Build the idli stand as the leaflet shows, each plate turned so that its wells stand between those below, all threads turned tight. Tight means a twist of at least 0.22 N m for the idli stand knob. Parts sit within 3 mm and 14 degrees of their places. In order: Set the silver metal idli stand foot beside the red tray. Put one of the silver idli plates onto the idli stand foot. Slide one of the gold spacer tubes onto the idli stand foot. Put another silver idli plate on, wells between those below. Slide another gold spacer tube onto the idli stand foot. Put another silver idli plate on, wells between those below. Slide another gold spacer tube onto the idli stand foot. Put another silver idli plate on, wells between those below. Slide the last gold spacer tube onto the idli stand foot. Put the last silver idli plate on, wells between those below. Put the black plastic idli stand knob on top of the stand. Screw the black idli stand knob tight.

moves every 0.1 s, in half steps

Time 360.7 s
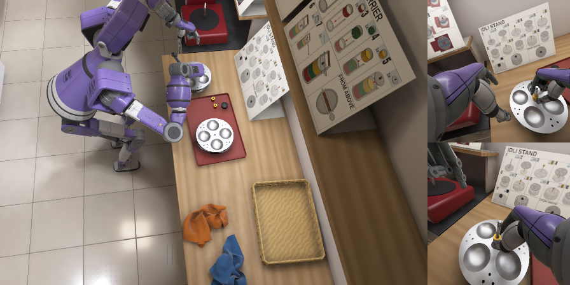C564 R497869528488590541596501527005t516532625i516560626m506544568r490541561e474857433 L490844553508596473404500473052t515499624i515408625m506456574r490460566e425812624

R500524500t500503499
R500512500t500501500i500499500
R500506500t500499500i499501500
Rt500499500i499501500
Rt501498500i500502500
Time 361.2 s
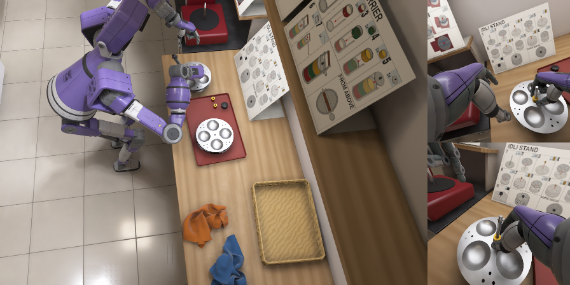C564 R497871528488590542596501527007t516530625i515561626m506544568r490541561e473859432 L490844553508596473404500473052t515499624i515408625m506456574r490460566e425812624

Rt501497500i500503500
Rt500495500i500507500m500500501r500500501
Rm500500502r500499503
Rt499498500r500499504
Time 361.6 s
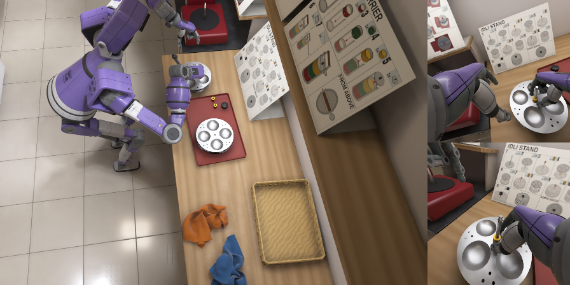C564 R497871528488590542596501527015t516526625i515568626m506544569r490540563e473859432 L490844553508596473404500473052t515499624i515408625m506456574r490460566e425812624

Rm500500502
Rm500500502r500500502
R500498497t500499500m500500502
R504486483t500494499i500506499m500500502r500500501
R510472467t500488499i500511499m500500502 L501500498
